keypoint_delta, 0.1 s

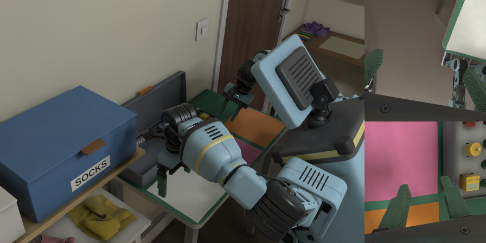R 226 829 1204, -32 95 -4, -86 -27 42, 42. L 22 734 734, 0 100 0, 57 0 82, 110. Base. Camera 966, 3 59 81, 100 -6 0

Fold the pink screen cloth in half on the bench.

R511501499530500500531515509 L500501500 B500500500
